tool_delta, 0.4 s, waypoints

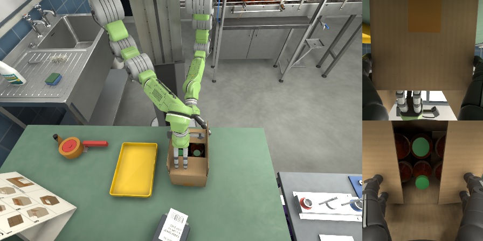R -31 733 362, 0 100 -1, -6 -1 -100, 126, tips 18 -77 145, 18 79 144, -18 79 144, -18 -76 145. L 6 781 462, -6 37 -93, 100 0 -7, 126, tips 18 88 138, 18 -86 138, -18 -91 135, -18 94 134. Base. Camera 897, -4 82 58, 100 5 0

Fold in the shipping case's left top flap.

R499498509500500500500t500500499i500498501m500498501r500498499 L500500502500501500500t500473510i500529510m500515508r500491505 B500500500
